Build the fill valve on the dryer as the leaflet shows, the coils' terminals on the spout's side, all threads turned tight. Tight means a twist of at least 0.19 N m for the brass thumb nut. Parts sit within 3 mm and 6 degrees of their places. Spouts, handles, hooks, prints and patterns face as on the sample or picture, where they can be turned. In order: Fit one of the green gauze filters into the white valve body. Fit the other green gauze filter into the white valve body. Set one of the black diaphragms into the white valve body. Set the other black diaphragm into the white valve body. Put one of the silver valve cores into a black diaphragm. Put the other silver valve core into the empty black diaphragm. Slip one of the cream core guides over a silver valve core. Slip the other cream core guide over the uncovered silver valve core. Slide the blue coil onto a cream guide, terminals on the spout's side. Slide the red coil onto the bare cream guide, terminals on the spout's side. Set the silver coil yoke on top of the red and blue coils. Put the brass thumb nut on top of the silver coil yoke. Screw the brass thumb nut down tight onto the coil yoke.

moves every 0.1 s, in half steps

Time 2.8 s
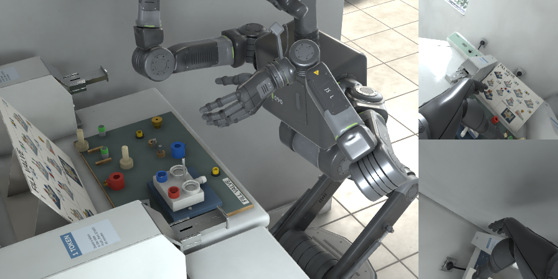C536 R408676669438519424427522564096t515488623i521606624m504606625r487607622l472604602e455737667 L496712581411535529528491596096t515512623i521394624m504394625r487393622l472396602e583733536

R502498502 L502498502
B500503499
B501509498
B501519496
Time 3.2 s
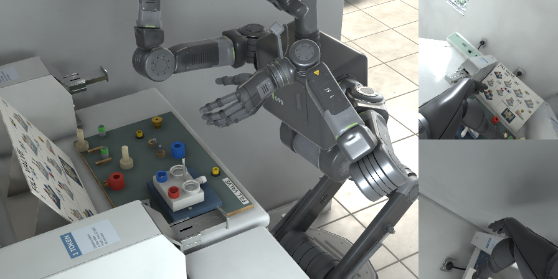C536 R408676668438519424427522565096t515488623i521606624m504606625r487607622l472604602e456737666 L497712580411536530528491596096t515512623i521394624m504394625r487393622l472396602e583733535

B502529494
B502538492
B503545491
B503551490
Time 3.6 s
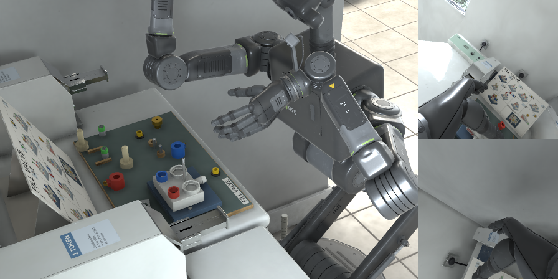C536 R418676656436519425429522566096t515488623i521606624m504606625r487607622l472604602e464737655 L504712566412535532531491595096t515512623i521394624m504394625r487393622l472396602e589733521

B504556489
B504560487
B505563487
B505565487
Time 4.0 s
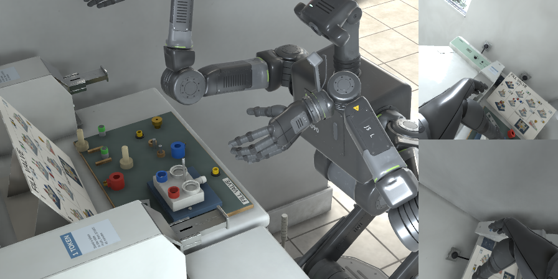C536 R431676639433519428431522569096t515488623i521606624m504606625r487607622l472604602e477737637 L514712546413535535534491594096t515512623i521394624m504394625r487393622l472396602e596733498

B505565487
B504564486
B504560487
B504557488
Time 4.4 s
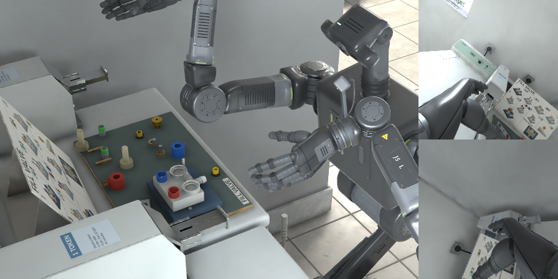C536 R444676621431519431434522572096t515488623i521606624m504606625r487607622l472604602e489737617 L523712524415535539538491592096t515512623i521394624m504394625r487393622l472396602e603733474

B503552489
B503544491
B502537493
B502528494
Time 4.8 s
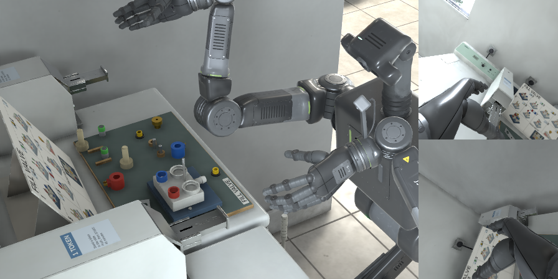C536 R452676608429519432436522574096t515488623i521606624m504606625r487607622l472604602e498737602 L529712509416535541540491591096t515512623i521394624m504394625r487393622l472396602e607733456

B501519496
B501510498
hold
hold
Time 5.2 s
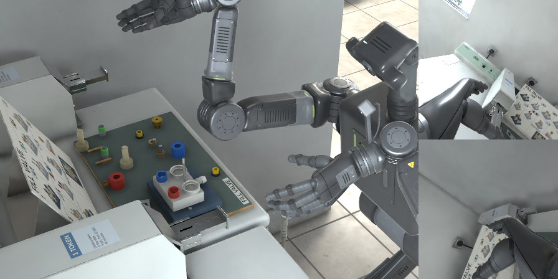C536 R454676606428519433436522574096t515488623i521606624m504606625r487607622l472604602e501737598 L529712507416535541541491591096t515512623i521394624m504394625r487393622l472396602e608733451

hold
hold
hold
hold
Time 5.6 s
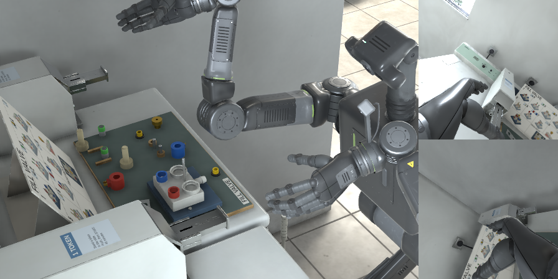C536 R454676606428519433436522574096t515488623i521606624m504606625r487607622l472604602e501737598 L530712507416535541541491591096t515512623i521394624m504394625r487393622l472396602e609733451

hold
hold
R502496502 L502496502
R505488503e506490493 L503488503e491500502
R507476504e513476489 L505476503e487496505
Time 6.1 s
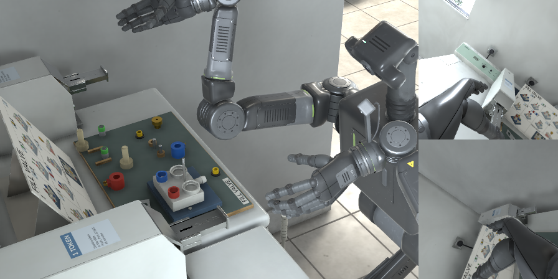C536 R454675606428519433436522574096t515488623i521606624m504606625r487607622l472604602e501736598 L530711507416535541541491591096t515512623i521394624m504394625r487393622l472396602e608733451

R507462506500500502500e520462486 L505462503500500502500e486488509
R505450505e521454488 L505452505e488478510
R503444503e523444491 L503444505e485472513
R502444500e520444492 L502442502e487468513
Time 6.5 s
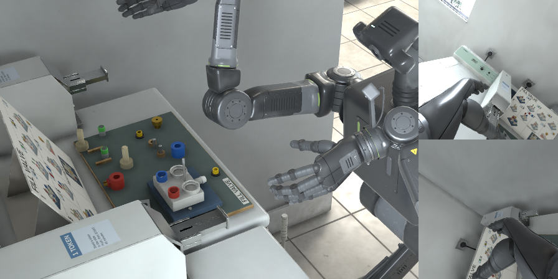C536 R455666606428518433436521574096t515488623i521606624m504606625r487607622l472604602e505727595 L530702508416535541541492591096t515512623i521394624m504394625r487393622l472396602e605729453

R502448500e520450492 L500448500e493468511
R500454502e518452494 L500452502e498468510
R500454502e516454493 L502452502e498466508
R500458502e513458497 L502456500e496470507
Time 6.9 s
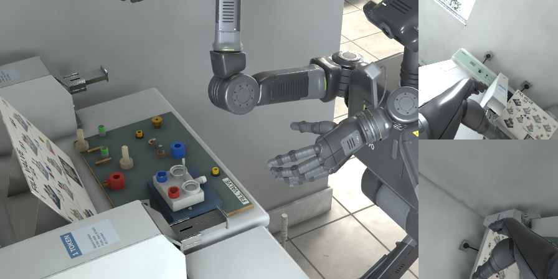C536 R455656606428518433436521574096t515488623i521606624m504606625r487607622l472604602e509716594 L530691507416535541541492591096t515512623i521394624m504394625r487393622l472396602e604722455

R502464502e511464496 L502466500e498474508
R502462502e511462496 L500462502e496472507
R502460502e511460496 L500460502e496472507
R500458500e511456496 L502456502e494470509
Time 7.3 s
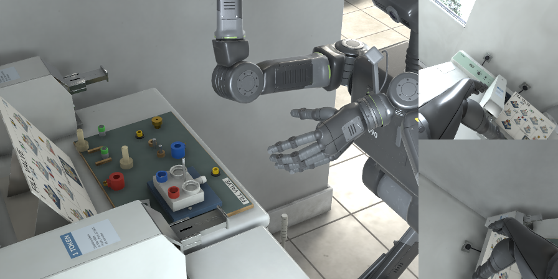C536 R455648606428518433436522574096t515488623i521606624m504606625r487607622l472604602e511708593 L530684507416535541541491591096t515512623i521394624m504394625r487393622l472396602e604716456

R500454500e511454494 L502454502e494466509
R500456502e511454494 L500456502e492470508
R500458502e510456494 L500458502e490472508
R500460500e510456494 L500458500e490474508
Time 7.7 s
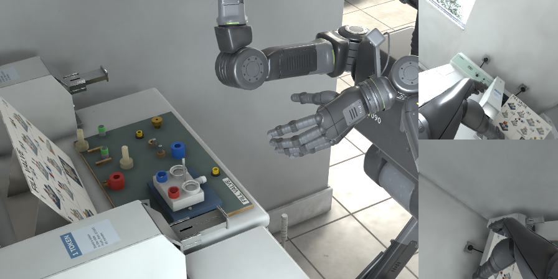C536 R454639606428518433436521574096t515488623i521606624m504606625r487607622l472604602e513699592 L530675507416535541541491591096t515512623i521394624m504394625r487393622l472396602e602710458

R502462500e510460492 L502462500e487476511
R502470502e508466490 L502470502500500498500e486484509
R502482502500500498500e508476490 L502482502e486496509
R502494502 Le488504508
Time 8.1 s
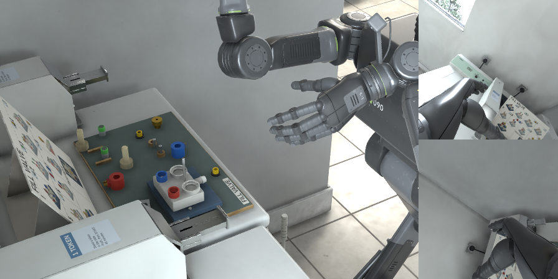C536 R454634606428519433436522574096t515488623i521606624m504606625r487607622l472604602e515692590 L530669507416536541541491591096t515512623i521394624m504394625r487393622l472396602e600706460

hold
hold
hold
Rm500499500
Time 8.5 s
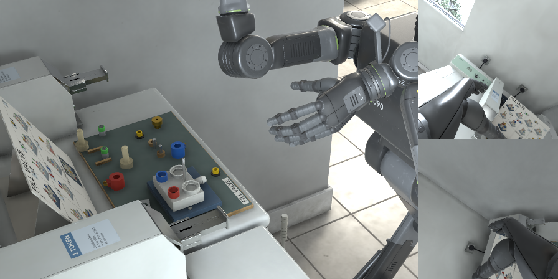C536 R454634606429519433436522574096t515488623i521606624m504606625r487607622l472604602e515692590 L529670507416536541541491591096t515512623i521394624m504394625r487393622l472396602e599707460

Ri498500500m500485500r500492501l500499501
Ri496500500m500453485r500462496l502480507
Ri495500500m501445465r502437471l505448498
Rm502458453r502446450l507437471
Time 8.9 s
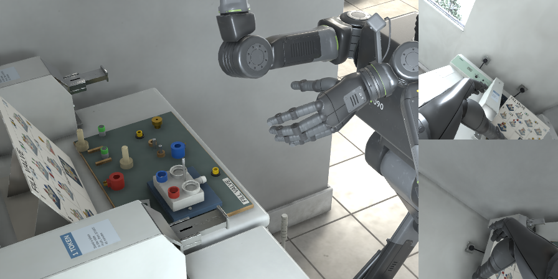C536 R454634606429519433436522574081t515488623i517606624m504562611r487567616l474581609e515692590 L529670507416536541541491591096t515512623i521394624m504394625r487393622l472396602e599707460

Ri498500500m502482464r502473451l505458452
Rr501495472l502487461
Rl500500482
hold
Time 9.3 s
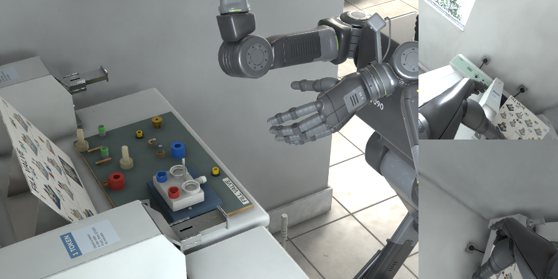C536 R454634606429519433436522574072t515488623i516605624m506544575r490540567l478539562e515691590 L530670507416536541541491591096t515512623i521394624m504394625r487393622l472396602e599707460

R499506506502500500500t500505501i500495501m500500499r500500499l501500498 L498504508498502500500
R496520509504498499500t500511501i500489501e485522521 L495518515498506500500e516504491
R490544518510496494500t500512501i500489501e470544544 L488540528496512499500e520512492
R484568525516494491500t500513500i500488500e465558554 L483562539493518496500e515530497
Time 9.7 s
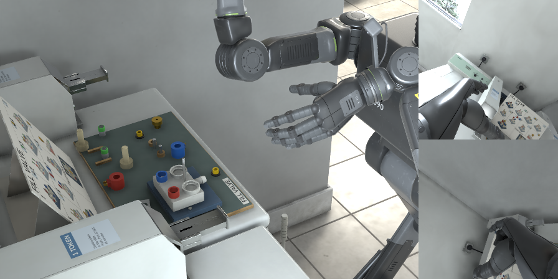C536 R453639607430523433436520574057t515498624i516595625m506544574r490540566l479539560e512696594 L528674509418537544544492589096t515512623i521394624m504394625r487393622l472396602e601708459

R479584532521490490500t500512500i500487500e475562546 L477576550491522496500e505546503
R474594533521488486500t500513500i500487500 L473586556491524496500
R474596533521490486500t500514500i500487500 L473590557491526494500e492566517
R477598532523490487500t500512500i500488500 L473590556489528493500e494568519
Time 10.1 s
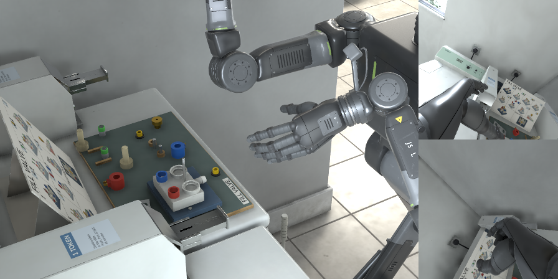C536 R448658613437538432432515572034t515513624i516580625m506544574r490540566l479539560e508709602 L523691520428543554558496581096t515512623i521394624m504394625r487393622l472396602e601719461

R476598534523490487500t500510500i500489500 L473590556489526495500e496562520
R476596534523490487500t500508500i500496500 L473588556491526496500e500554518
R476598534523490487500t500502500i500496500 L473590557491526494500e498550520
R476598534525490487500t500503500i499498500 L473590556489526493500e498544520
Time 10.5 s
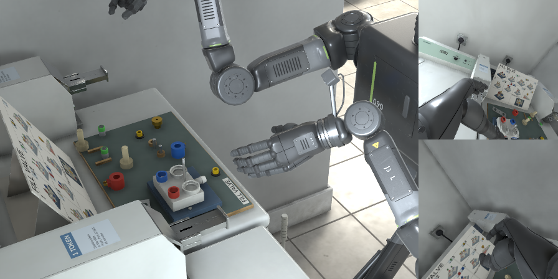C536 R443679620446555436428510569019t515523624i516571625m506544574r490540566l479539560e508721609 L517710532441549564573499569096t515512623i521394624m504394625r487393622l472396602e600731465

R475598531523490487500t500503499i500495499r500501499 L473588556489524495500e496544520
R475598529523490487500t501513497i501487497m500500498r500501498l500500498 L474584552491524496500e493538521
R475598529523490489500t500502500i500498500m500500501r500501500l500500499 L480568543493520496500e492528519
R477598530523490489500t501508499i501493499m500500499r500500499l500500499 L487546530495514497500
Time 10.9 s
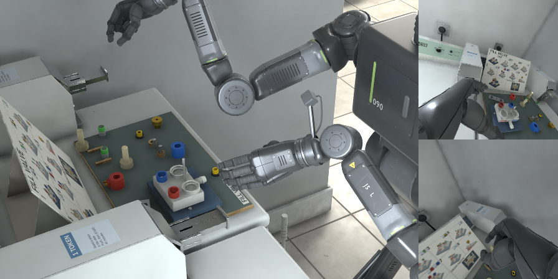C536 R437700626456569443424505565006t516531623i516561624m506544573r490541565l479539559e510733616 L512728543453556569583500556096t515512623i521394624m504394625r487393622l472396602e599739469

R477598530523490487500t499494502i499507502m500500501r500500501l500500501 L494526517
R477598530523490487500 L498510508498504500500
R475598529523490487500t499494501
R475598529523490487500 L502498498500500500500
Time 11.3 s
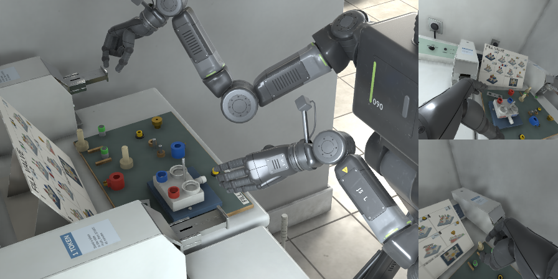C536 R432721633467582452420503560015t515526625i515567626m506544574r490540566l479539560e513743623 L511731545457557570585501552096t515512623i521394624m504394625r487393622l472396602e598740470

R475598527523490489500
R475600527525490489500
R477598528525490489500
R477598530523490487500
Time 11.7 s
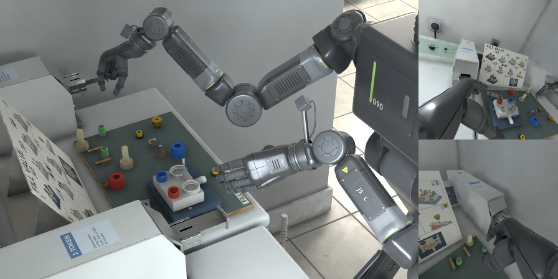C536 R427743640478591465416500554015t515525624i515568626m506544574r490540566l479539560e517750629 L511732545457557569585500553096t515512623i521394624m504394625r487393622l472396602e598740470

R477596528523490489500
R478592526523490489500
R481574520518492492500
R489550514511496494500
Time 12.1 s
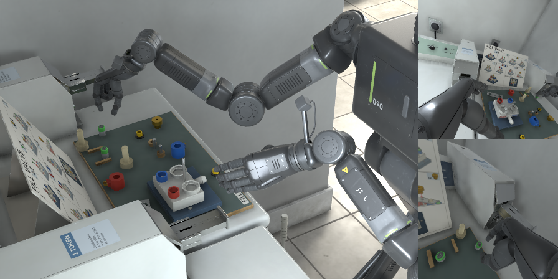C536 R423762645488597478412500548015t515525624i515568626m506544574r490540566l479539560e519752634 L511732545457557569585500553096t515512623i521394624m504394625r487393622l472396602e598740470

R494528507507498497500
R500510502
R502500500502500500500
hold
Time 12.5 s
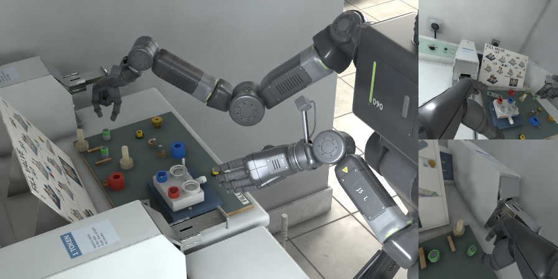C536 R422766647490598481412500547015t515525624i515568626m506544574r490540566l479539560e519753635 L511731545457557569585500553096t515512623i521394624m504394625r487393622l472396602e598740470

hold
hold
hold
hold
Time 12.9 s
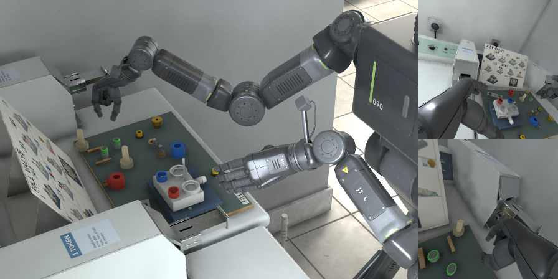C536 R422766647490598481412500547015t515525624i515568626m506544574r490540566l479539560e519753635 L511732545457557569585500553096t515512623i521394624m504394625r487393622l472396602e598740470

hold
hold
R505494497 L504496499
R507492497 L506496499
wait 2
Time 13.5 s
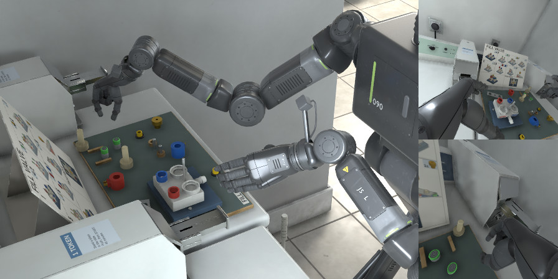C536 R422766647490598481412500547015t515525624i515568626m506544574r490540566l479539560e519753635 L512731545457557569585500553096t515512623i521394624m504394625r487393622l472396602e598740470

hold
R508498490500496500500 L502498498
R517498479500494500500
R529498463500488500500
R538496451500484498500
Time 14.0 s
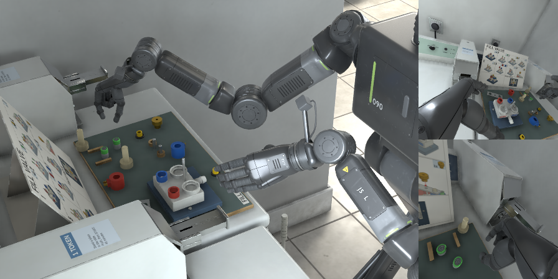C536 R425766643491598481410500543015t515525624i515568626m506544574r490540566l479539560e521755634 L512731545457557569585500553096t515512623i521394624m504394625r487393622l472396602e599740470

R543496444500482498500
R540496449502484500500
R531498460500488500500
R520498474500492500500
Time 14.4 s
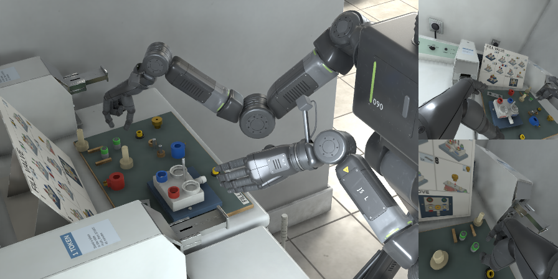C536 R432766633493598481406500533015t515525624i515568626m506544574r490540566l479539560e525760631 L512731545457557569585500553096t515512623i521394624m504394625r487393622l472396602e599740470

R511498486
R505498495500498500500
hold
hold
hold
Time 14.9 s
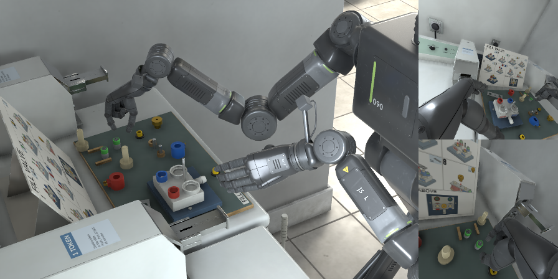C536 R433766631494598480405500531015t515525624i515568626m506544574r490540566l479539560e526761630 L512731545457557569585500553096t515512623i521394624m504394625r487393622l472396602e598740470

hold
hold
R497504495
R490512492
R486520489
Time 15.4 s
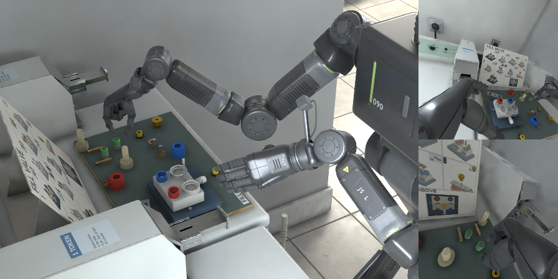C536 R432768630494598480405500531015t515525624i515568626m506544574r490540566l479539560e526760630 L512731545457557569585500553096t515512623i521394624m504394625r487393622l472396602e598740470

R486524489
R492522490
R497516493
R501508496
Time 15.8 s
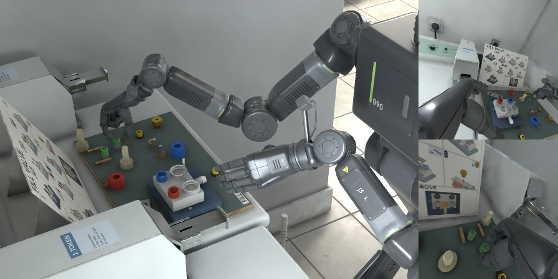C536 R430772629494598480405500531015t515525624i515568626m506544574r490540566l479539560e526761629 L512731545457557569585500553096t515512623i521394624m504394625r487393622l472396602e598740470

R502502498
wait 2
Rt500504500i500496500
R502498498t500506500i500494500
R502500498i500494500
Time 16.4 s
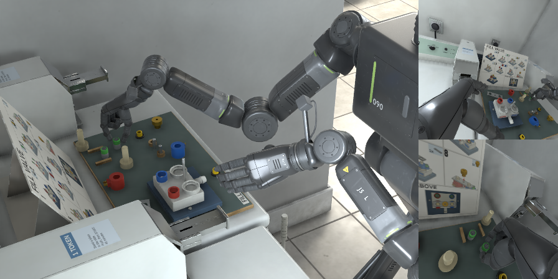C536 R430773628494598480405500531011t515528624i515565626m506544574r490540566l479539560e526761629 L512731545457557569585500553096t515512623i521394624m504394625r487393622l472396602e598740470

Rt500505500i500493500
R504500501t500504500i500494500
Rt500501499i500497499
Rt500506498i501494497m500500499r500500499l500500499
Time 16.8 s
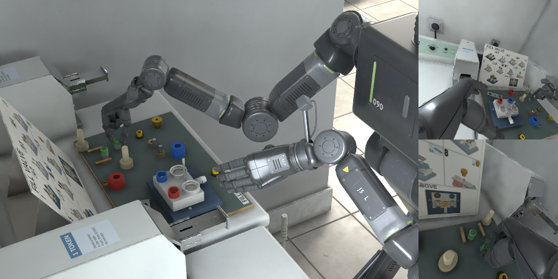C536 R430773628493598480405500531006t515531625i515561626m506544574r490540566l479539560e526761629 L512731545457557569585500553096t515512623i521394624m504394625r487393622l472396602e598740470

R502496500t501510497i502490496m500500497r500500497l501500497
R502482498500498500500
R502462498t501511497m500500497r500500497l501501497
R508438492500496500500t500504499i500496499m500500497r500500497l501501497
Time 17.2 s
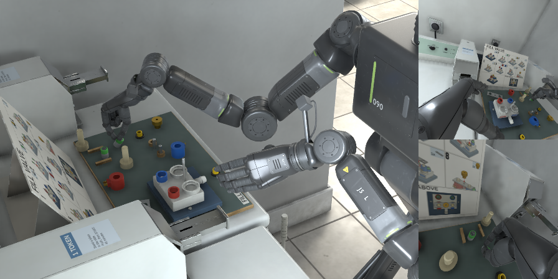C536 R430770628494598480405500530000t516539622i517552623m506544571r490540563l479539557e525760629 L512731545457557569585500553096t515512623i521394624m504394625r487393622l472396602e598740470

R515420481500496500500t500502500i500498500m500500497
R530420459500494500500t499495502i499506502m500500504r500500504l500499504
R544434438500492500500t499499502i499502502
R559458419500492500500t500501501e512508476
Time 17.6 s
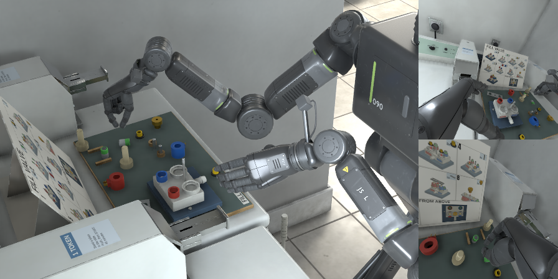C536 R435756621495598480404500526000t515537624i516556625m506543573r490540565l479539558e523757625 L512731545457557569585500553096t515512623i521394624m504394625r487393622l472396602e598740470

R559478421500492500500t500504501i500498501e517516487
R538492451t500505500i500496500e513512497
Rt500505500i501496500
Rt501505498i501494498
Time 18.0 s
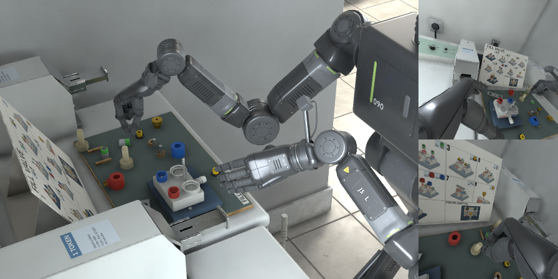C536 R443753610495598480403500523000t515541625i516553626m506544574r490540566l479539560e525759623 L512731545457557570585500553096t515512623i521394624m504394625r487393622l472396602e599740470

Rt501509497i502490497m500500497r500500497l500501498
R502490500t501507497i501493497r500500498l500500498
R504476499t500498499i500502499m500500499r500500499l500500499
R504468501494496501500t500488500i498512500m500500502r500500502l500500501
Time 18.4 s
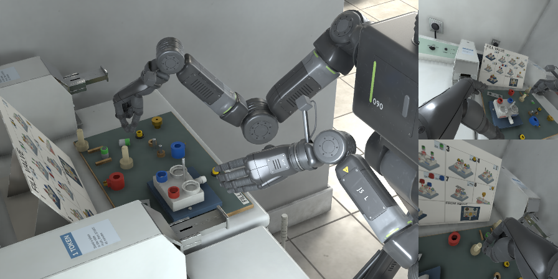C536 R442752610495598480403500523000t515541624i517552625m506544572r490540564l479539558e524758623 L512731545457557569585500553096t515512623i521394624m504394625r487393622l472396602e599740470

R503474503485488501500t500485500i498516500m500500503l500500502
R505482505478482499500
R510486508472478498500i500506500
R514490511470478497500i500502500
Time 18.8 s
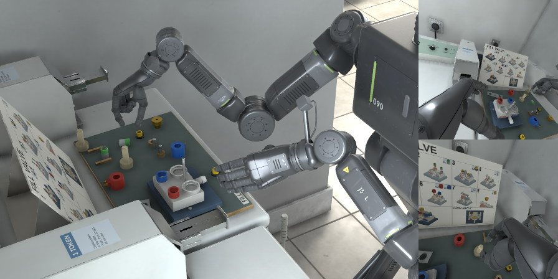C536 R443748611499594466401503512014t515527624i515567625m506544574r490540566l478539560e523757624 L512731545457557569585500553096t515512623i521394624m504394625r487393622l472396602e599740470

R518496512468476497500
R518500510470476497500
R518502510470476497500
R518504510470476497500
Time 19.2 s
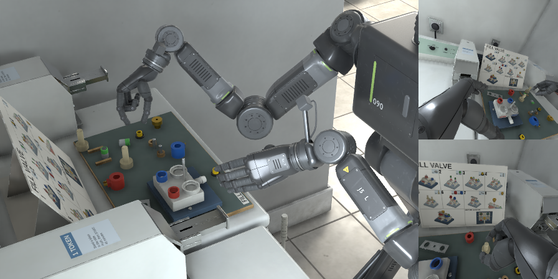C536 R447747612508585447400506494015t515526624i515568625m506544574r490540566l478539560e523757626 L512731545457557569585500553096t515512623i521394624m504394625r487393622l472396602e599740470

R518506510468478497500
R517506508470478497500
R517506508470476497500e501502525
R517504508470476497500e502504537
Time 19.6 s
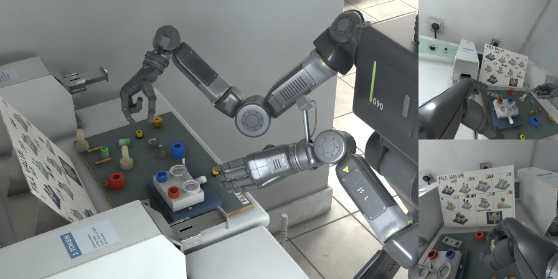C536 R450748613519571432403504477015t515526624i515568625m506544575r490540566l478539560e523757628 L512731545457557569585500553096t515512623i521394624m504394625r487393622l472396602e599740470

R518506510472478498500e503506540
R515504507476482499500e503506533
R511502505484488498500e503504525
R508500502490494498500e502502519
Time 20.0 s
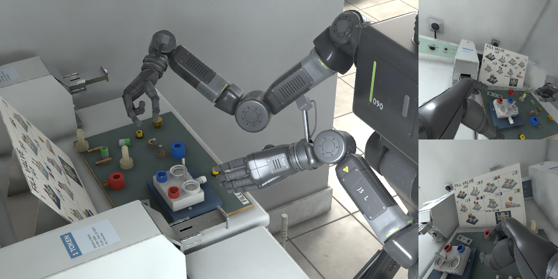C536 R453749615530559425407500464015t515526624i515568625m506544575r490540566l478539560e524758635 L512731545457557569585500553096t515512623i521394624m504394625r487393622l472396602e599740470

Re502502517
R502498498498498500500
Re503502515
R502496498
